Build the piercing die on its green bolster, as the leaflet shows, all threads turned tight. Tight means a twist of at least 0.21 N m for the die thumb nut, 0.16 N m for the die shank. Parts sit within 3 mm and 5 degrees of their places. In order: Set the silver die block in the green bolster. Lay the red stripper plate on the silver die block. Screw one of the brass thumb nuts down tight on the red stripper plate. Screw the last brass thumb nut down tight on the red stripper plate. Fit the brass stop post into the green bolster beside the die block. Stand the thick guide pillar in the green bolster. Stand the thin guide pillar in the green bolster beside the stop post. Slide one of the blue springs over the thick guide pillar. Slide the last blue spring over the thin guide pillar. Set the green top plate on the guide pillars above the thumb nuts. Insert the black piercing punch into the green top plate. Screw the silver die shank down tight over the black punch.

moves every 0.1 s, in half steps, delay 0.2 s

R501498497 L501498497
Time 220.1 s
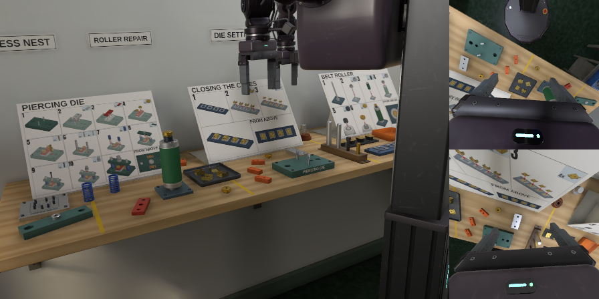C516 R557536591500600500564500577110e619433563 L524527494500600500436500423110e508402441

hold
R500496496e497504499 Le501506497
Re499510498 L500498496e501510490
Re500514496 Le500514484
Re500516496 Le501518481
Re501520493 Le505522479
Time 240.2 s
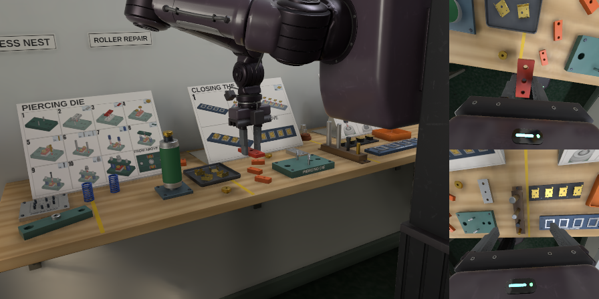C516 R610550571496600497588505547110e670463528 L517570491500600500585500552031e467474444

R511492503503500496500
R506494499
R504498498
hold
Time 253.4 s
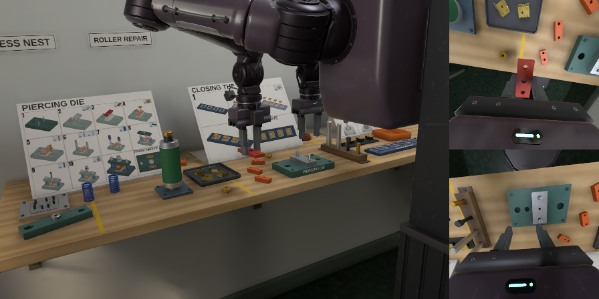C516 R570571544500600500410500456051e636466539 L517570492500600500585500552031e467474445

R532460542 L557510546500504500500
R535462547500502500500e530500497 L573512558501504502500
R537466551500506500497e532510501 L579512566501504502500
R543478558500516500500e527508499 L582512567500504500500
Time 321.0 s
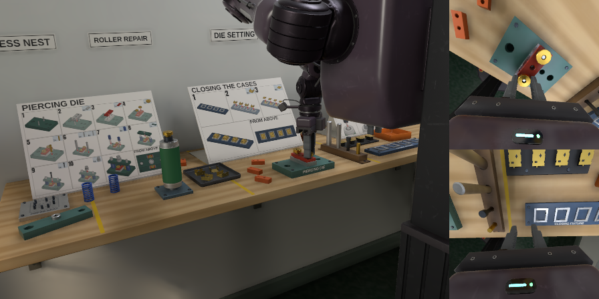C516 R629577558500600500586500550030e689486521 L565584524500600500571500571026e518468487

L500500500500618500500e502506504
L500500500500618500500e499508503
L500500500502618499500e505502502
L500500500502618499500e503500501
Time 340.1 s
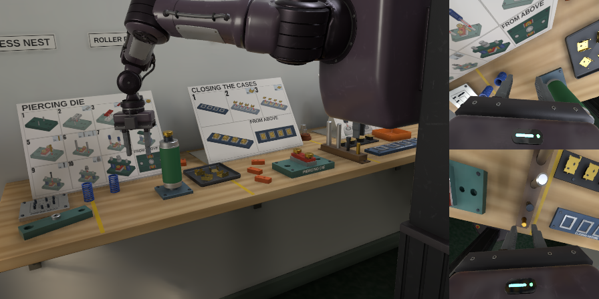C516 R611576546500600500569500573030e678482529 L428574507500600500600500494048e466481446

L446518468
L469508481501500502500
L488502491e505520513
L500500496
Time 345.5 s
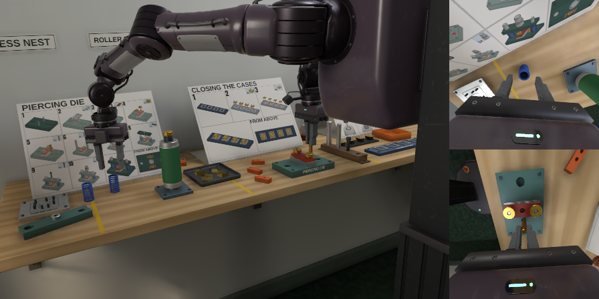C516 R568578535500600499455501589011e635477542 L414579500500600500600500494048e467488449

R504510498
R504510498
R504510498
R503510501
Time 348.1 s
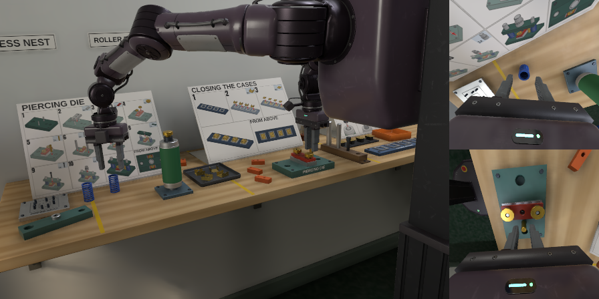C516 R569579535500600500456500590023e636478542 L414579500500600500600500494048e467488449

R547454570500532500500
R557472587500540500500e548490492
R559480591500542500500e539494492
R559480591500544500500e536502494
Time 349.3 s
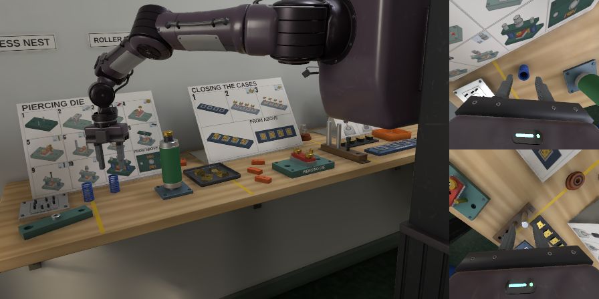C516 R595563578499600500523500597037e656474538 L414579501500600500600500494048e467488449

hold
hold
R501510497
R501522497499500498500
R503536496
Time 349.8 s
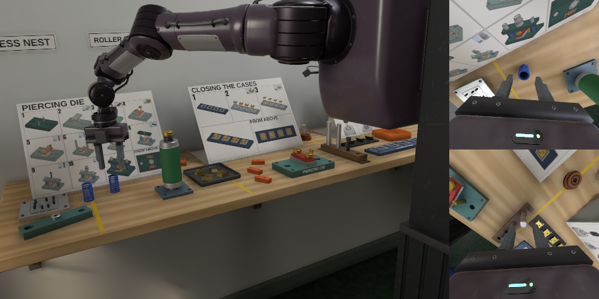C516 R595563578499600501523500597037e656475538 L414579500500600500600500494048e467488449

R503548496
R502546499
R502534499500500500500
R503518496
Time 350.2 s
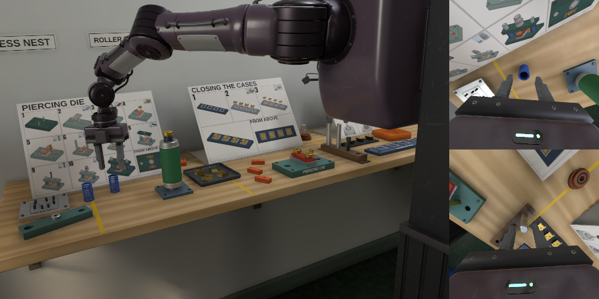C516 R595572578500600500523500597037e654479540 L414579500500600500600500494048e467488449

Re488498502
hold
hold
R502498499500500500463
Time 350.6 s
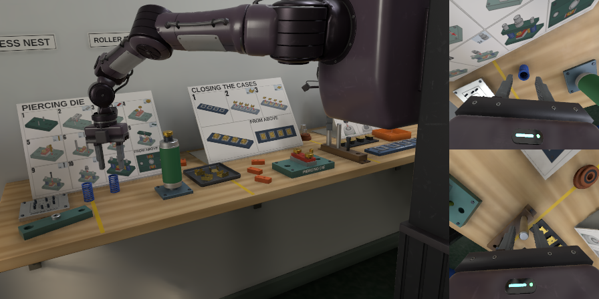C516 R595576578501600500523500597037e653479540 L415579501500600500600500494048e467488449

hold
hold
hold
hold
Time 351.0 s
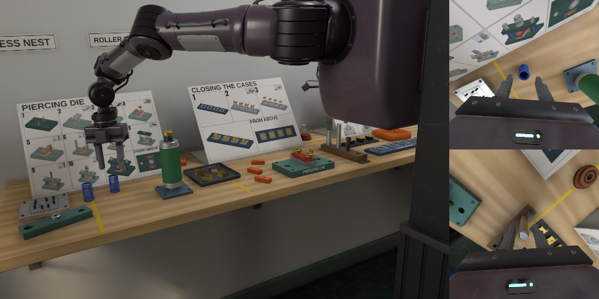C516 R595576578501600500523500597037e653479540 L414579500500600500600500494048e467488449

hold
hold
R502488499
R501474497
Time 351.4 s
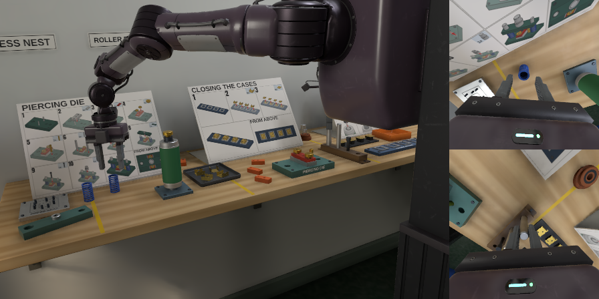C516 R595576578501600500523500597019e653479540 L414579500500600500600500494048e467488449

R490454485501496502500
R476442470500490500500
R453448444498482501500
R436466425500474500500e464474501
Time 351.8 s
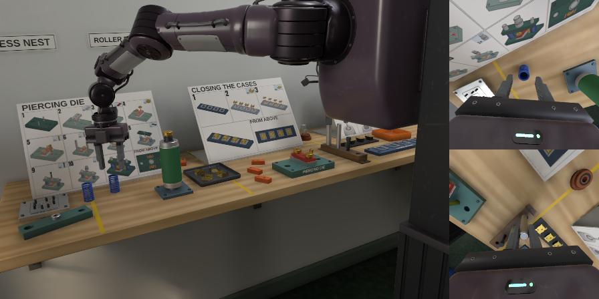C516 R593567575500600500520500598018e654475539 L415579501500600500600500494048e467488449

R429478416500470500500e450464500
R426480415498470501500e445468500
R429480416498472501500e444480501
R429480416500472500500e439488501
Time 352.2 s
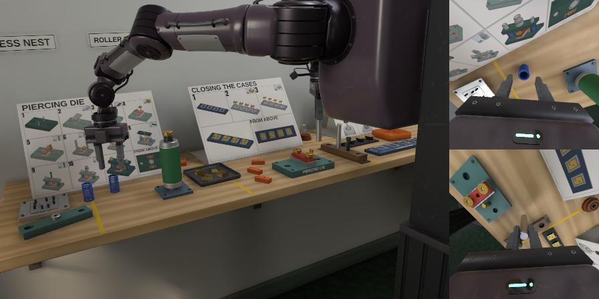C516 R577562558500600500499500600018e645469539 L414579500500600500600500494048e467488449

R429480416501470502500e432484496
R428480414499470503500e429478491
R429482416498470501500e421470481
R432488417500470500500e418476479
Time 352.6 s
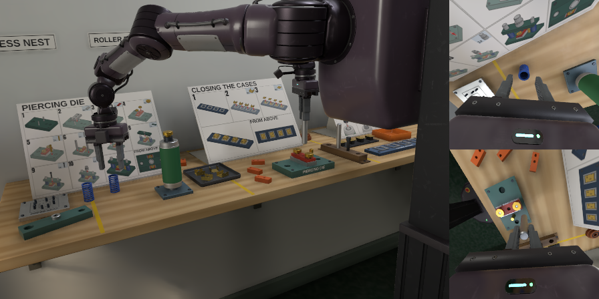C516 R561558540500600500477500597018e632464538 L414579500500600500600500494048e467488449

R445518432500474500500e427502488
R463550454500480500500e442526498
R483556477498488501500e462532502
R497540495499494503500e483532507
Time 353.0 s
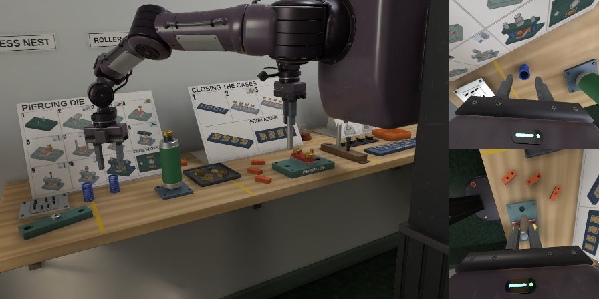C516 R548562525501600500458500591018e616464535 L414579500500600500600500494048e467488449

R504520500e495524507
Re495512503
hold
hold
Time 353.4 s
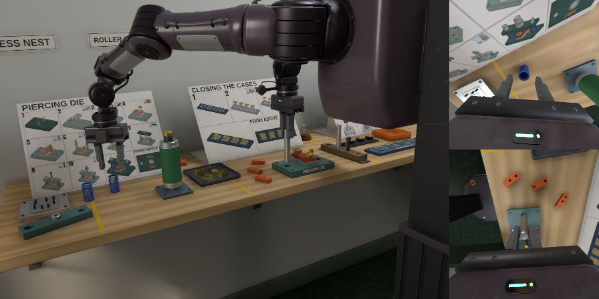C516 R547568524500600499456500590018e615468536 L415579501500600500600500494048e467488449

hold
R502502499
R504506498
R504508498
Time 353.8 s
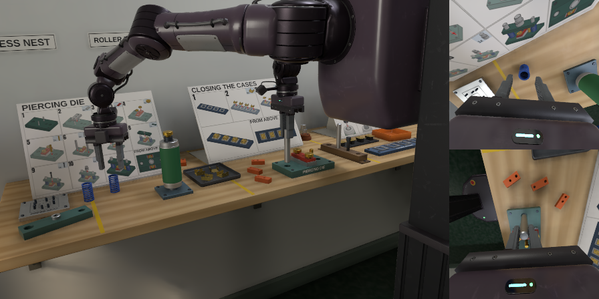C516 R547568524500600499456500590018e615468536 L414579500500600500600500494048e467488449

R504508498
R504508498
R502508499
R502508499
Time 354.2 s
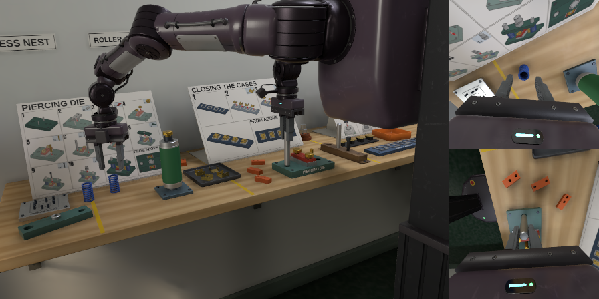C516 R547571524500600499456500590018e614470537 L414579500500600500600500494048e467488449

R504510498
R504510498
R502508499
R502508499
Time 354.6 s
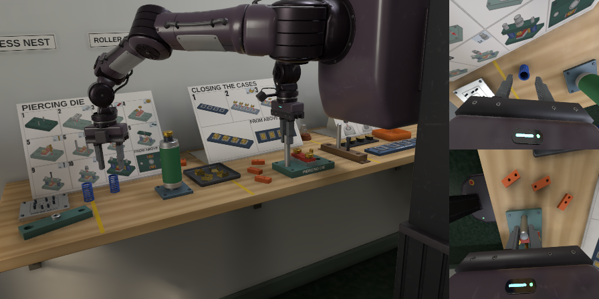C516 R547573524500600500456500590018e614471537 L414579500500600500600500494048e467488449

R504508498
R504508498
R504508498
hold
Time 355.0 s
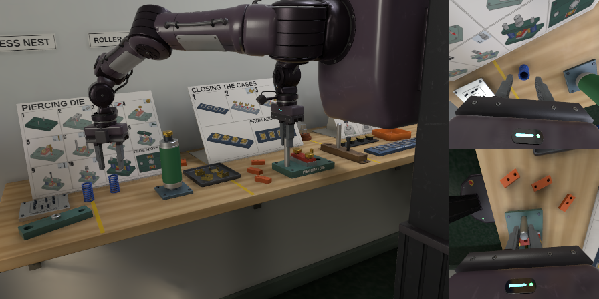C516 R547576524500600499456500590018e613473537 L414579500500600500600500494048e467488449

R502498499
hold
hold
R504498498 L505496497
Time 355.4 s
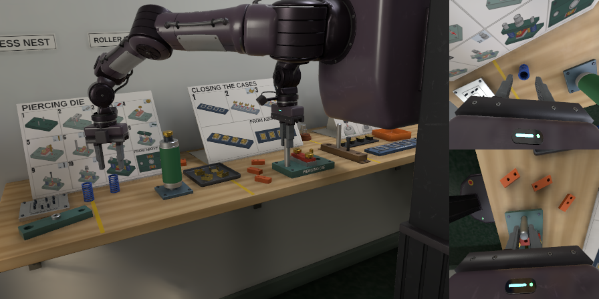C516 R547576524500600499456501590018e613473537 L414579500500600500600500494048e467488449

hold
hold
R502498499500500500512
hold
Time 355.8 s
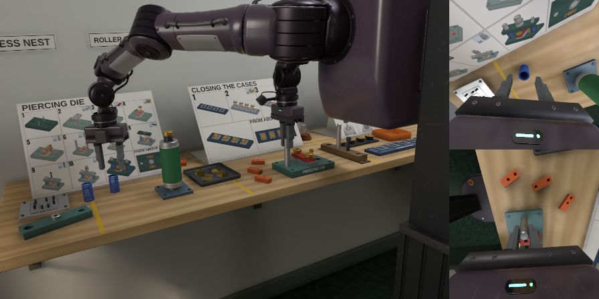C516 R547576524500600500456500590018e613473537 L414579500500600500600500494048e467488449

hold
hold
R504500500
hold
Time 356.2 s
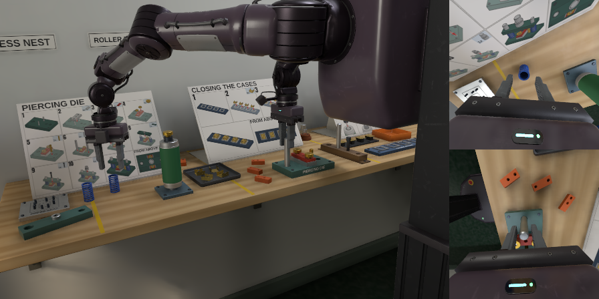C516 R547575524500600499456500590030e613473537 L414579500500600500600500494048e467488449

R504496498
R504486498
R504470498
R504444500
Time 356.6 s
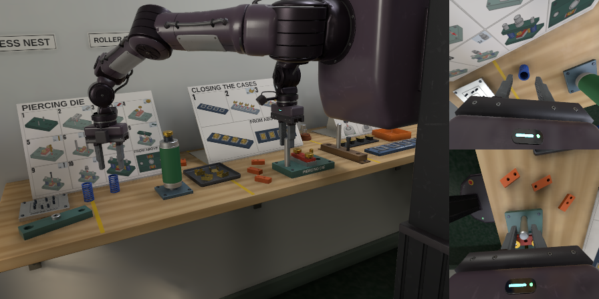C516 R547574524500600500456500590030e613472537 L414579501500600500600500494048e467488449

R513428507500504500504
R537436525500512500500
R561456544500522500500e562478505
R577482558500528500500e573490508
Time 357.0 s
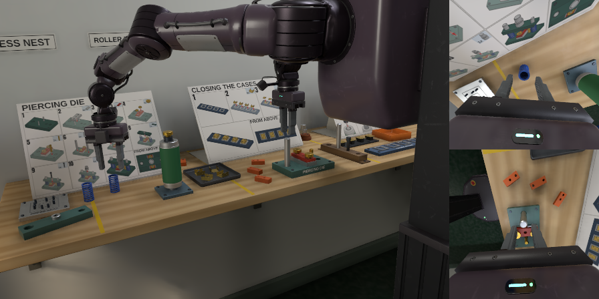C516 R550561527500600500459500591030e620466537 L414579500500600500600500494048e467488449

R583500564500530500500
R586506565500530500500
R586506565502530499500
R585506563501530497500e567510497
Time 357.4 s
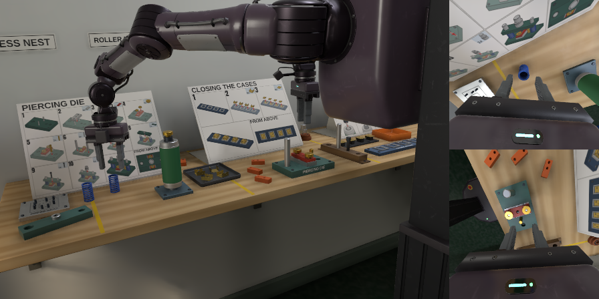C516 R567560540499600500481500598034e638466539 L415579501500600500600500494048e467488449

R585506563500530500500e564508492
R586508565500530500500
R585508563500530500500
R577506558500528500500
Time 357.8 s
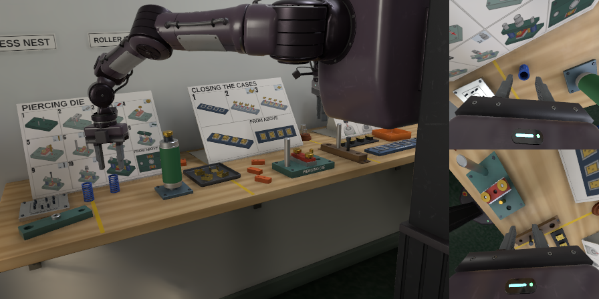C516 R586562555500600500504500600034e654468537 L414579500500600500600500494048e467488449

R565504549502524499500
R546502534502516499500
R528502519500510500500
R513500507
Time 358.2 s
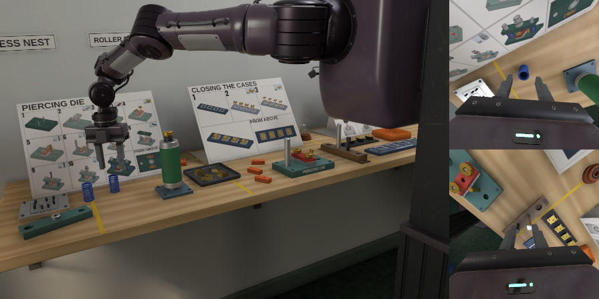C516 R599563566500600500521500598034e664471535 L415579501500600500600500494048e467488449

hold
R502498499502500499500
Re488492502
hold
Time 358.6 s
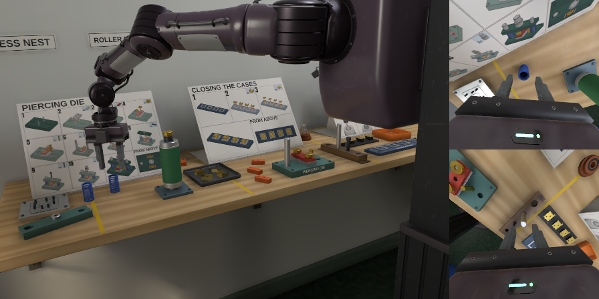C516 R601563567500600500523500597034e665472535 L414579500500600500600500494048e467488449

hold
R500510496
R500524496
R501542497
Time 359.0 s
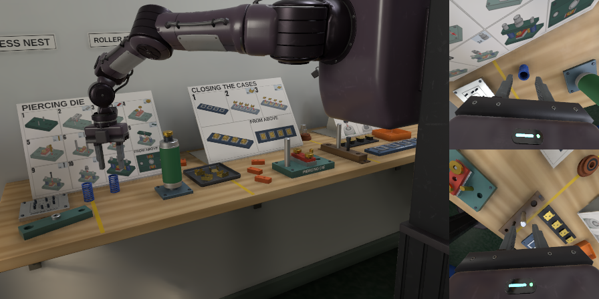C516 R601564567500600500523500597034e664471535 L415579500500600500600500494048e467488449

R500550500
R502544499
R503530496
R503514496
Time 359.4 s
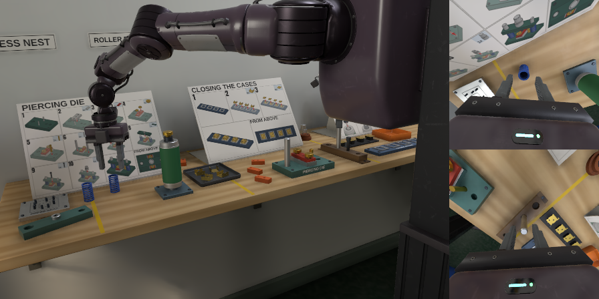C516 R600574567500600500523500597034e662475536 L414579501500600500600500494048e467488449

hold
hold
hold
R502500499498500501466
hold
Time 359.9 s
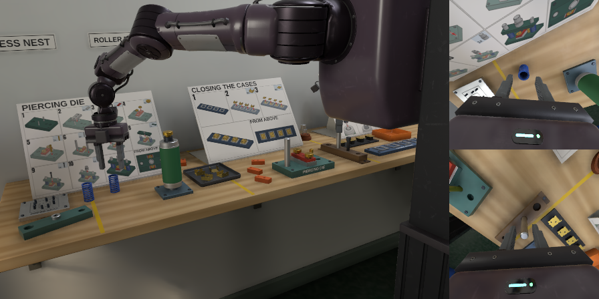C516 R601576567500600500523500597034e662476537 L415579500500600500600500494048e467488449

hold
hold
hold
hold
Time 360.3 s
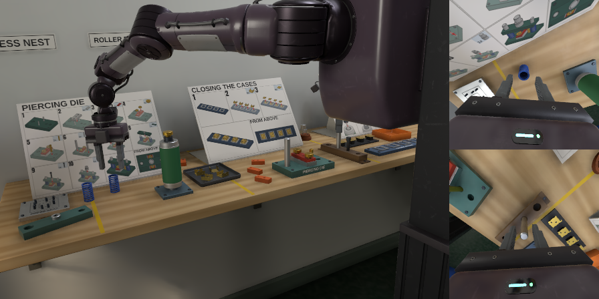C516 R600576567500600499523501597027e662476537 L415579501500600500600500494048e467488449

hold
hold
R502492499
R502478499
R500456496500498500500
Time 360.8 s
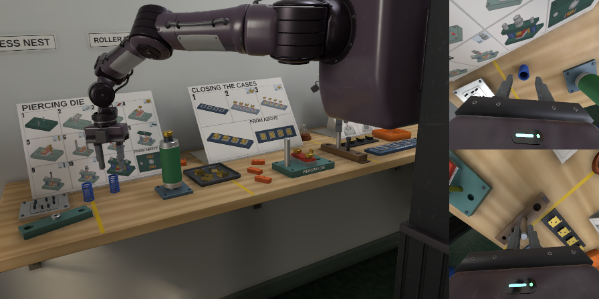C516 R601575567500600499523501597015e662476537 L415579501500600500600500494048e467488449

R494430489500496500500e498468492
R476434470500486500500e488466495
R452466442500472500500e469478506
R435498424500462500500e453490514
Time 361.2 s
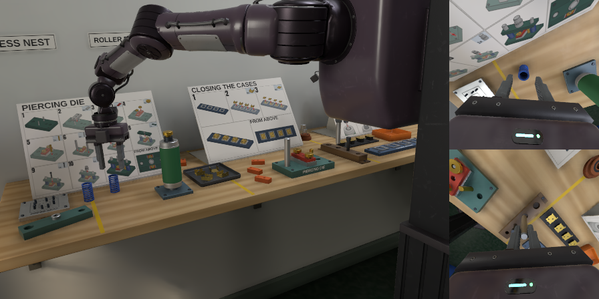C516 R598563564500600500518501598015e663471535 L415579501500600500600500494048e467488449

R428514419500458500500e439496518
R432520421500460500500e436498517
R439518426500464500500e435502515
R453514439498470501500e444502510
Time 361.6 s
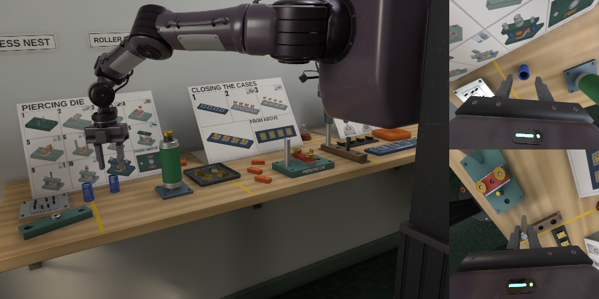C516 R583565547500600500488500599015e652469538 L414579500500600500600500494048e467488449

R470508462498480501500
R486504478501490502500
R496500493501496502500
hold
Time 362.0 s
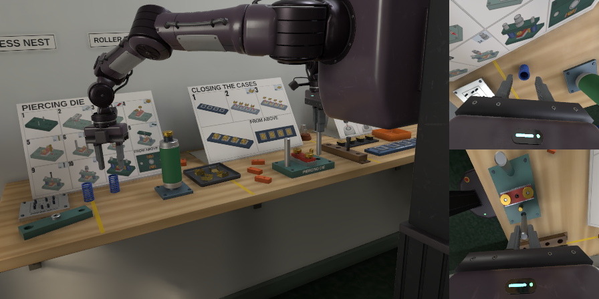C516 R575568538500600500472500596015e643469539 L414579500500600500600500494048e467488449

R504498500
R504498498
R504500498
R504506498
R504510500
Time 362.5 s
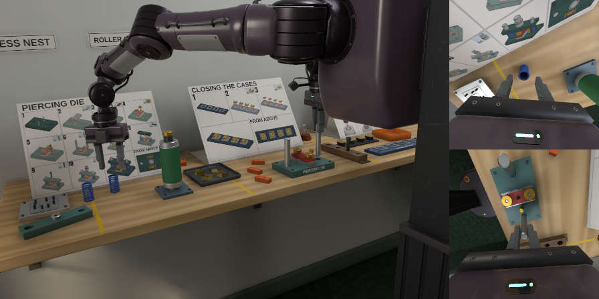C516 R575568538500600500472500596015e643469539 L414579501500600500600500494048e467488449

R503510501
R503508501
R504508498
R504510498
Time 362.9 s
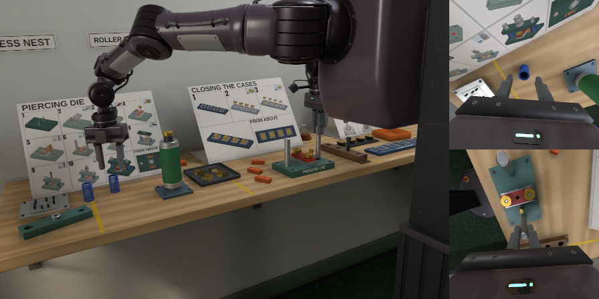C516 R575570538500600500472500596015e643470540 L414579500500600500600500494048e467488449

R504510498
R504508498
R502508499
R502510499
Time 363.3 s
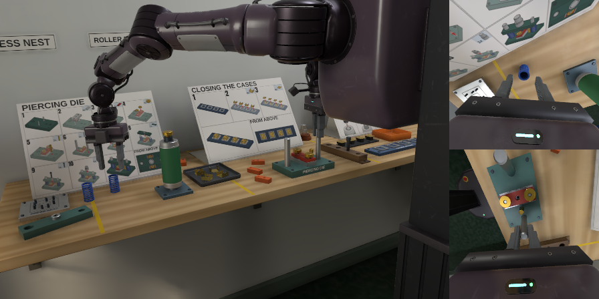C516 R575573538500600500472500596015e643472540 L414579500500600500600500494048e467488449

R504510498
R504508500
R504508500
hold
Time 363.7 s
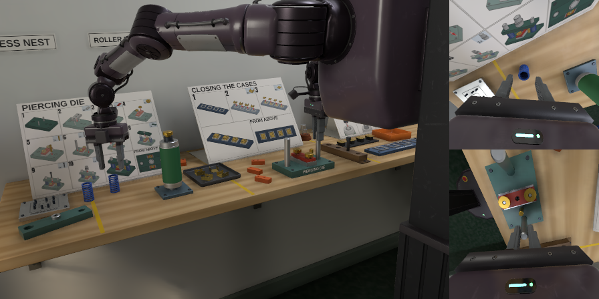C516 R575575538500600500472500596015e642473541 L414579501500600500600500494048e467488449

R502498499
hold
hold
R504498498
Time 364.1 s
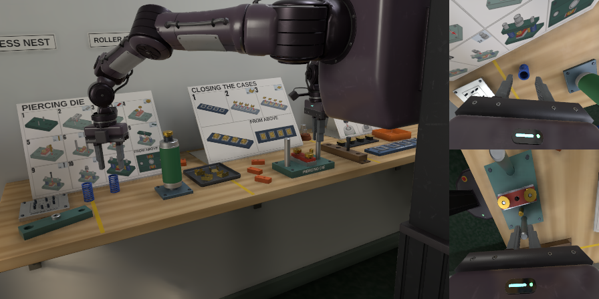C516 R575576538500600500472500596015e642473541 L414579500500600500600500494048e467488449

L505496497
hold
R504500500500500500512
hold
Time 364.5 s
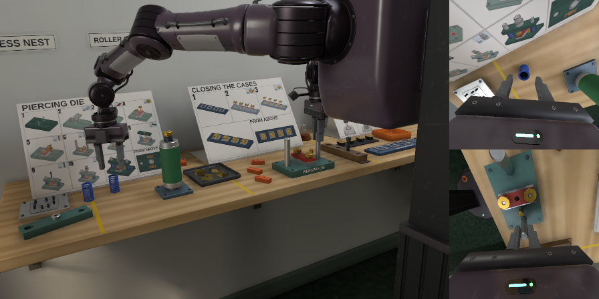C516 R575576538500600500472500596015e642473541 L414579501500600500600500494048e467488449

hold
hold
R502498499
R501488497
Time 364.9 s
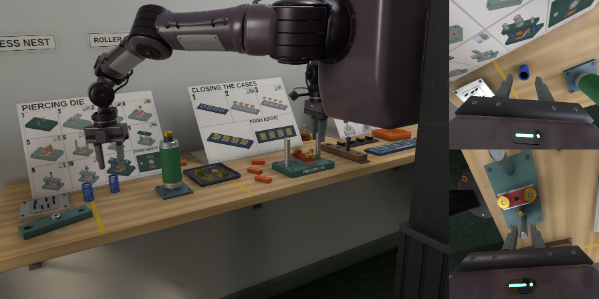C516 R575576538500600500472500596027e642473541 L414579501500600500600500494048e467488449

R504476498
R504452500500502500500
R505426504500504500521
R515424528500514500500
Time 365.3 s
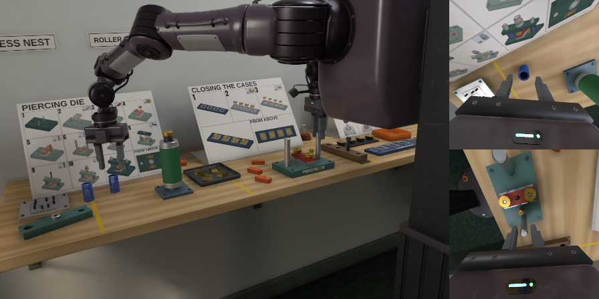C516 R575570538500600500472500596027e643471540 L414579501500600500600500494048e467488449

R529440562500530500500
R539462588500540500500e527490492
R543478600500546500500e518496495
R544488597500546500500e508500498
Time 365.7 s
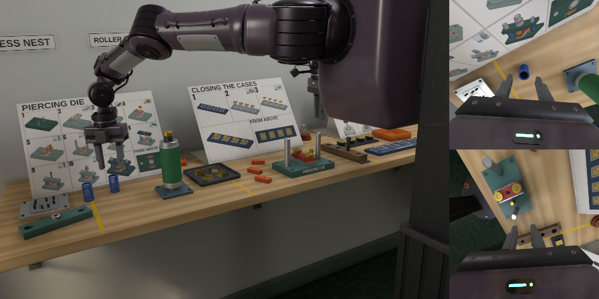C516 R580557550500600500492500600036e650466537 L414579500500600500600500494048e467488449

R540490585500542500500e501506502
R531492565502532499500
R520494541502520499500
R511496519502510499500
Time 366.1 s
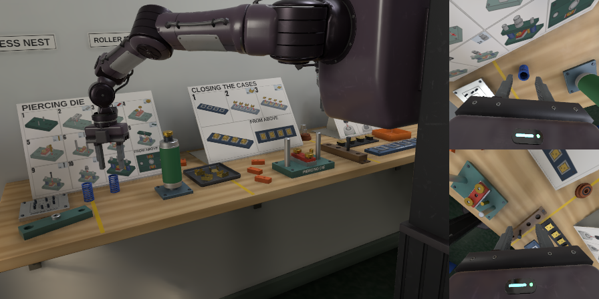C516 R588555569500600499523501597048e653467537 L415579501500600500600500494048e467488449

hold
hold
hold
hold
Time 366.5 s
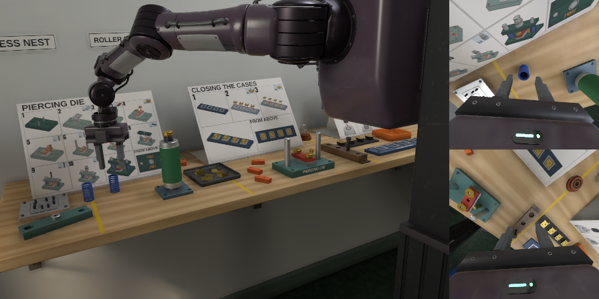C516 R589555572500600500527500596048e652467537 L414579501500600500600500494048e467488449

L504508495
L504520495
L503536496
L504544498
L504538498
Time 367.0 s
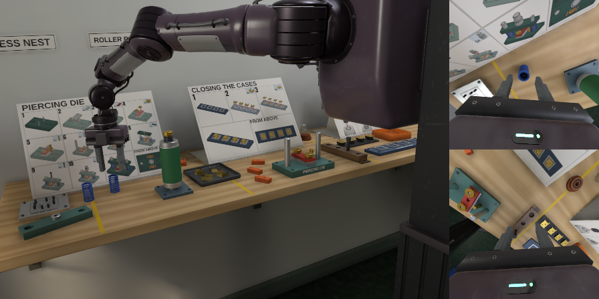C516 R589555572500600500527500596048e652467537 L414582500500600500600500494048e467491450

L505526497e510532518
L504512495
hold
R504500498
